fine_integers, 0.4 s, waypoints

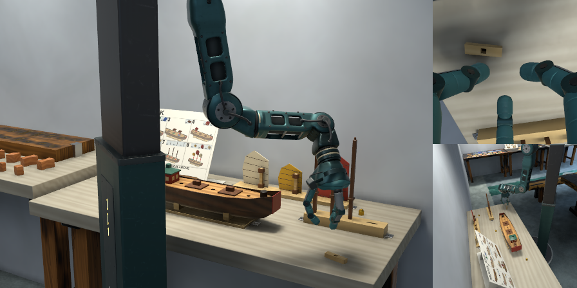R 364 -145 839, -1 0 -100, 10 100 0, 38, tips 0 -27 152, 23 14 153, -24 14 152. Base. Camera -472 -1278 1377, 40 88 -24, 91 -41 0
36385,-14528,83934,-1553,-31292,-65,3804,0,-2737,15225,2341,1351,15264,-2387,1378,15246,0,0,0

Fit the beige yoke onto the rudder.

36662,-17708,79205,-3248,-31205,2,3793,0,-2671,15221,2339,1377,15259,-2346,1352,15241,-2,0,6
